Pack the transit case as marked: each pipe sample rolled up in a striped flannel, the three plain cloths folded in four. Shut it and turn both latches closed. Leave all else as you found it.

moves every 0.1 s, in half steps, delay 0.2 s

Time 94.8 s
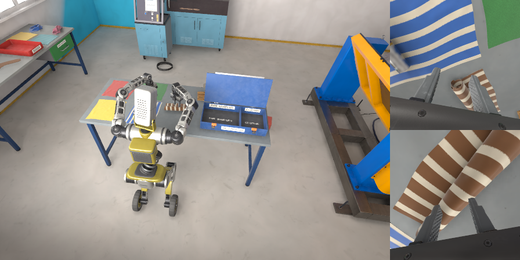C547 R464830636500600501579501439046e501771573 L411815648517599497568490573050e360763591

R500500479
hold
hold
hold
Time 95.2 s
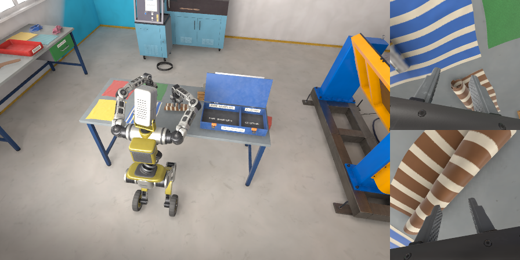C547 R464830631500600501579501439046e504770571 L411815648517599497568490573050e360763591

R498500499
R498500496 L498500496 B501500500
R499500492 L498500490 B504500500
R499500486 L499500486 B507500500
R499500483 L499500483 B509500500
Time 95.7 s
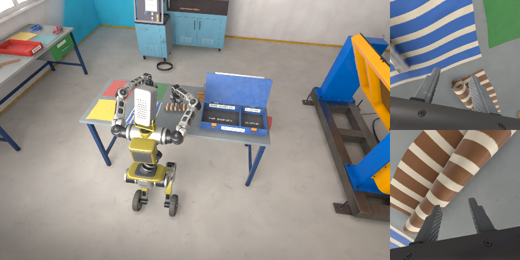C547 R464830630500600500579501439046e505770571 L411815648517599497568490573050e359762591

R497500479 L497500479 B511500500
R496500473 L495500475 B513500500
R498500472 L496500473 B514500500
R498500472 L496500471 B515500500
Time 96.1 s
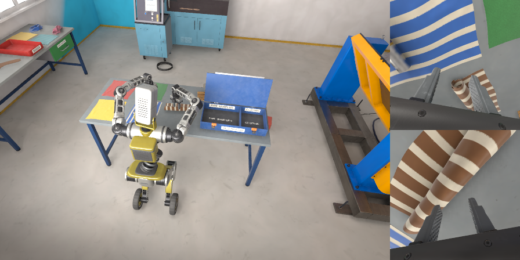C547 R464830630500600501579501439046e509769574 L411815648517599498568490573050e356760594

R495500472 L496500471 B515500500
R496500473 L496500473 B514500500
R497500476 L497500476 B512500500
R497500479 L497500479 B510500500
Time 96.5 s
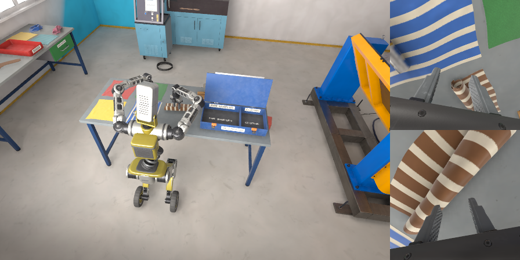C547 R464830631500600501579501439046e513767577 L411815648517599498568490573050e352757598

R497500482 L497500482 B508500500
R498500487 L499500486 B506500500
R500500494 B504500500
hold
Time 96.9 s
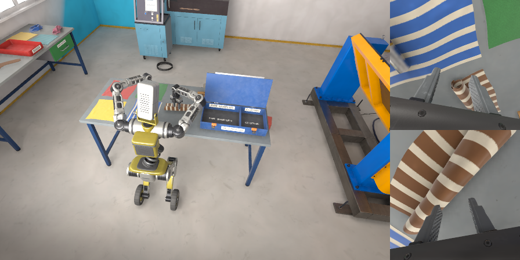C547 R464830630500600501579501439046e515767580 L411815648517599498568490573050e350755600

R501500498
hold
hold
L500500500
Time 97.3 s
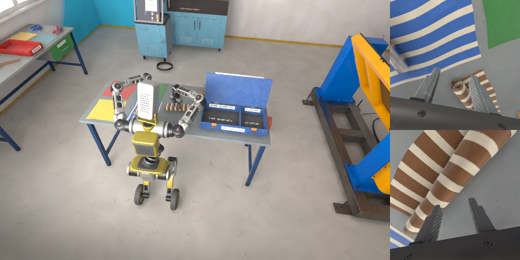C547 R464830630500600500579501439046e515767580 L411815648517599497568490573050e350755600

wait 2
R500506500
R499514502
R500516500
R500514500
R500508500
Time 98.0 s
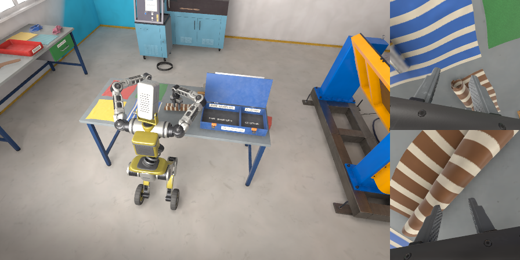C547 R464833631500600500579500439046e515768580 L411815648517599497568490573050e350755600

hold
hold
R498502499
hold
R500504500498500499500
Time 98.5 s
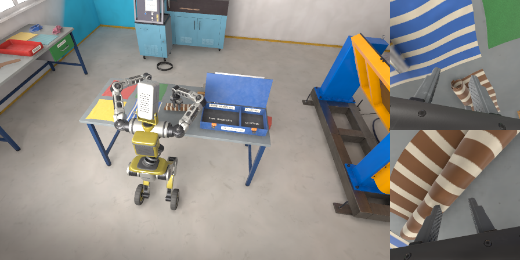C547 R464834631500600500579501439046e515768581 L411815648517599497568490573050e350755600

hold
R500504503
R501504508
R502506513
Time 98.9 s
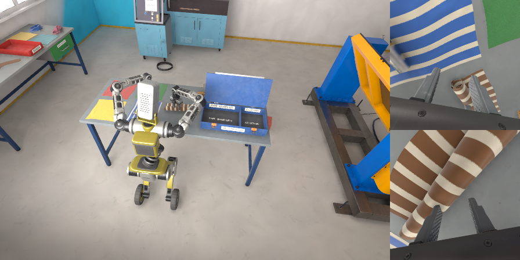C547 R464834631500600500579500439046e515768581 L411815648517599497568490573050e350755600

R501506514
R501506514
R501506514
R501506511
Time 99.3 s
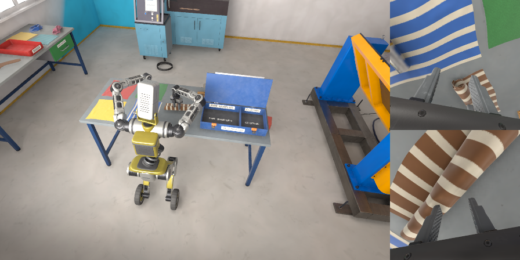C547 R464834633500600500579500439046e513769582 L411815648517599497568490573050e349755600

R502506513
R501506514
R501506514
R502506513
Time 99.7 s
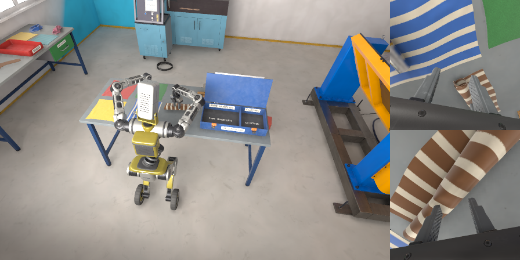C547 R464833636500600500579501439046e512769583 L411815648517599497568490573050e350755600

R502506513
R501506511
R501506511
R501506514
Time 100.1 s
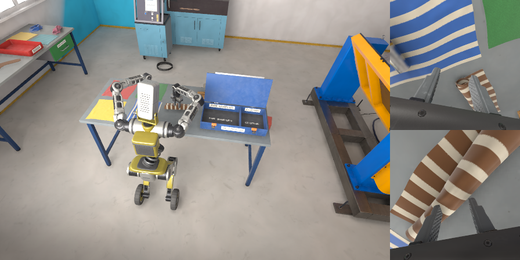C547 R464834639500600500579500439046e510770585 L411815648517599497568490573050e350755600

R501506514
R501506514
R501504514
R501506514
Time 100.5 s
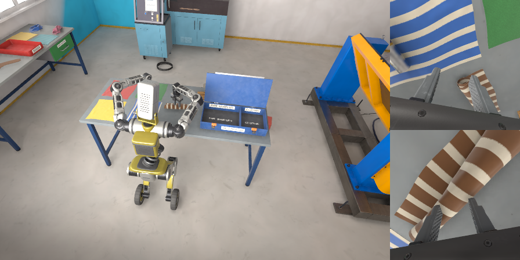C547 R464834642500600500579500439046e509771586 L411815648517599497568490573050e350755600

R502506513
R502504513
R501506514
R501506514
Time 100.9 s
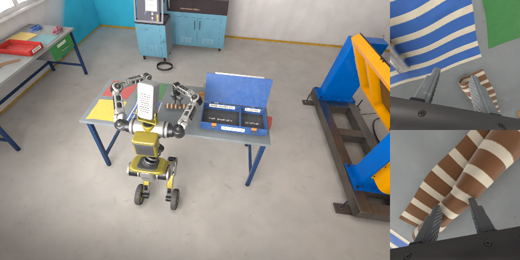C547 R464834645500600500579500439046e507772587 L411815648517599497568490573050e350755600

R501506514
R501506514
R501506514
R501506514
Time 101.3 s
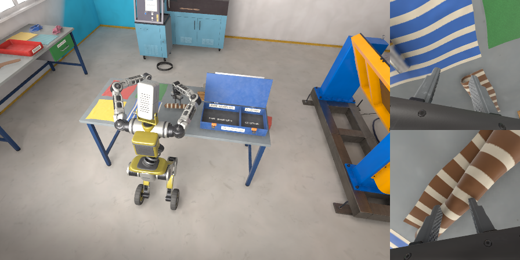C547 R464834648500600500579499439046e504772589 L411815648517599497568490573050e350755600

R501506514
R501506514
R501506514
R501506514
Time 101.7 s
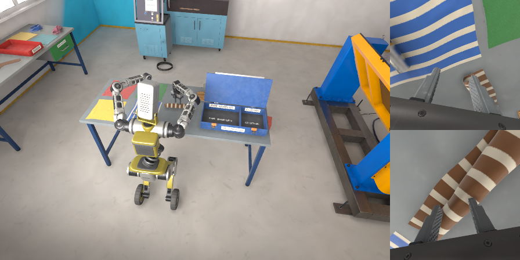C547 R465834651500600500579499439046e502773590 L411815648517599497568490573050e350755600

R501506514
R501506511
hold
hold
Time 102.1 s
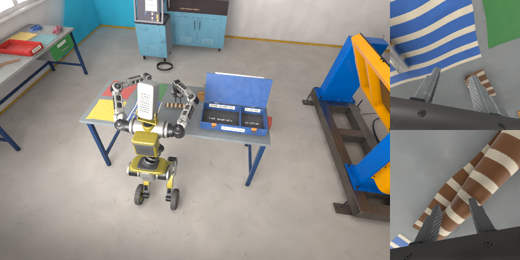C547 R465834654500600499579499439046e500774591 L411815648517599497568490573050e350755600

hold
R500502500
hold
R502500501
R500496503
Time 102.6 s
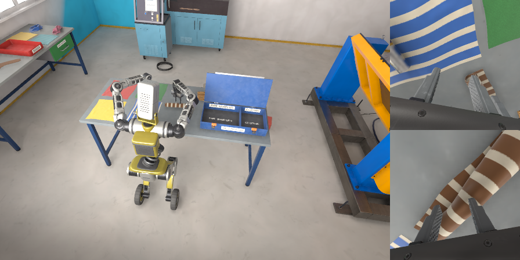C547 R465833654500600499579499439046e500774591 L411815648517599497568490573050e350755600

R500490503
R498486499
R499486489502500501500
R500488479
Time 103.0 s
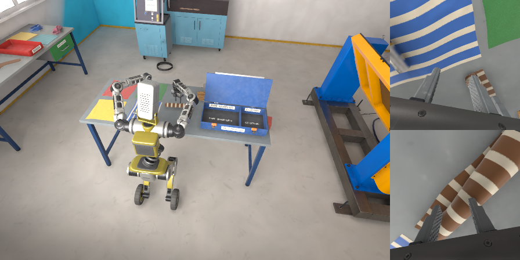C547 R465832654500600500579500439046e500774591 L411815648517599497568490573050e350755600

R500492469
R498498462
R498502462
R499500467
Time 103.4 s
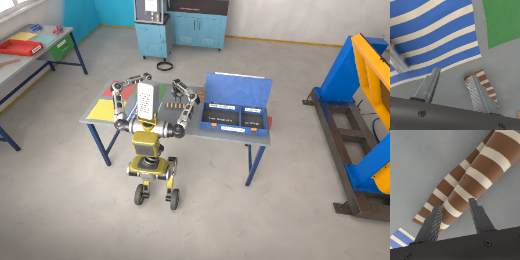C547 R464830649500600500579500439046e505771588 L411815648517599497568490573050e350755600

R498500480
hold
hold
R500500500
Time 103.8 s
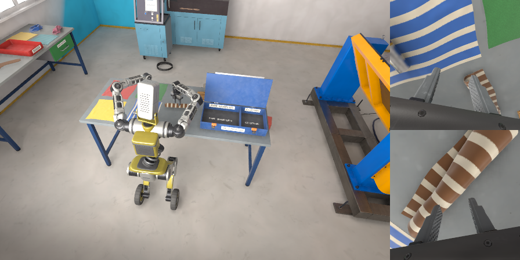C547 R464830643500600501579501439046e508770586 L411815648517599497568490573050e350755600

R501502498
R501506496
R500510494
R498514496
R500516497
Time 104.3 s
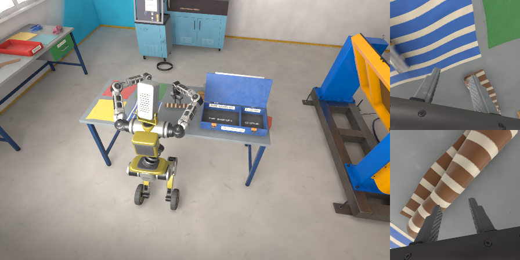C547 R464831642500600500579500439046e509770586 L411815648517599497568490573050e350755600

R500512500
hold
hold
hold
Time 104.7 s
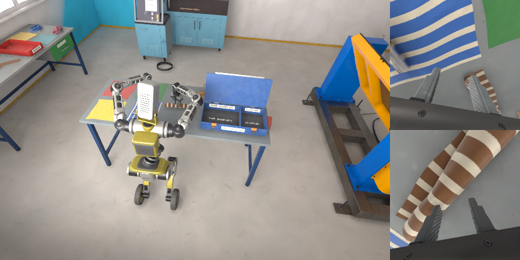C547 R464833642500600500579501439046e509771586 L411815648517599497568490573050e350755600

hold
R500504500
hold
R501504498498502499500
R500504503
R501506508
R501506511
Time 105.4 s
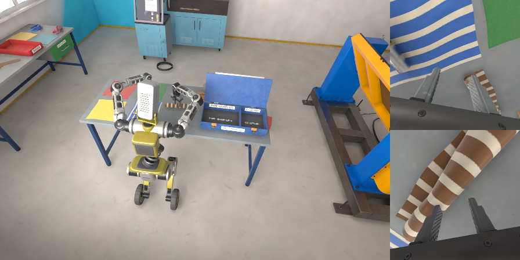C547 R464834642500600500579500438046e509771586 L411815648517599497568490573050e350755600

R502506513
R501506514
R501506514
R502506513
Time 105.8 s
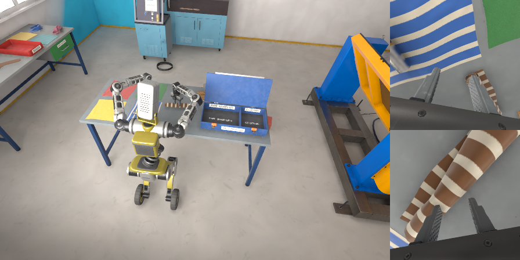C547 R464834645500600500579500438046e507772587 L411815648517599497568490573050e349755600

R501506511
R500506513
R501506514
R501506514
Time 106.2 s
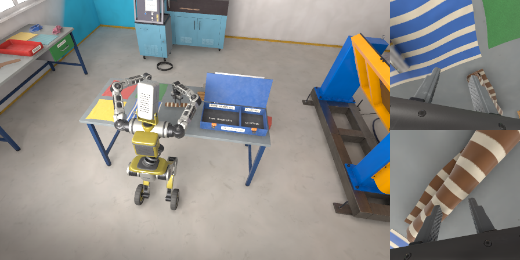C547 R464834648500600500579500438046e505773589 L411815648517599497568490573050e350755600

R501506514
R501506514
R500506513
R501506514
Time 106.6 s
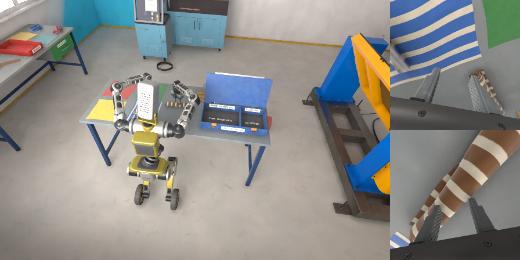C547 R464834651500600500579500438046e503774590 L411815648517599497568490573050e350755600

R501506514
R500506513
R500506513
R501506514
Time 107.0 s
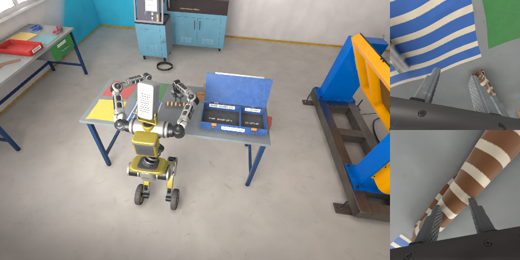C547 R465834654500600500579500438046e500775592 L411815648517599497568490573050e350755600

R500508516
R500508516
R501506514
R501508514
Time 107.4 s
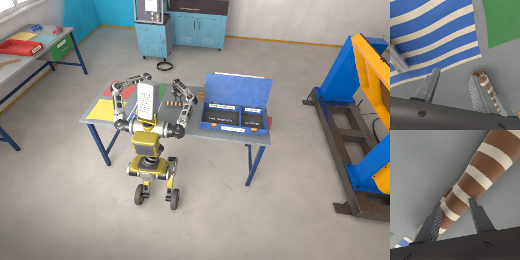C547 R465833657500600500579499438046e497776593 L411815648517599497568490573050e350755600

R501508514
R500506516
R500506516
R501508514
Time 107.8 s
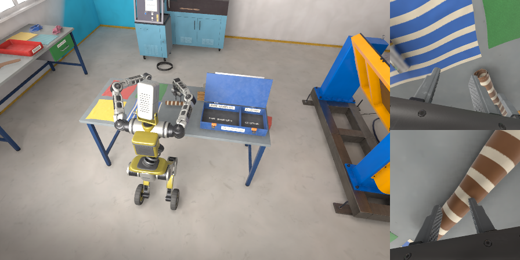C547 R465833660500600500579499438046e494777594 L411815648517599497568490573050e350755600

R501508514
R500508516
R500506516
R501506511
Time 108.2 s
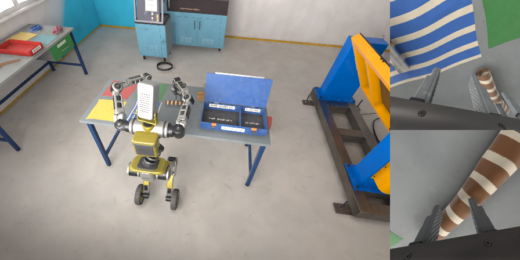C547 R465833663500600500579499438046e490779596 L411815648517599497568490573050e350755600

hold
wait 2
R500502500
R499502502
R499500502
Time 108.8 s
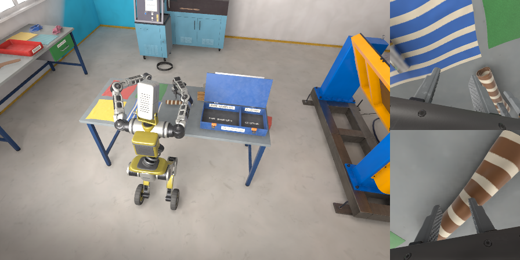C547 R465833664500600499579499438046e488780596 L411815648517599497568490573050e350755600

R500496500
R500490500
R500486500502502501504
R498488499502514501500
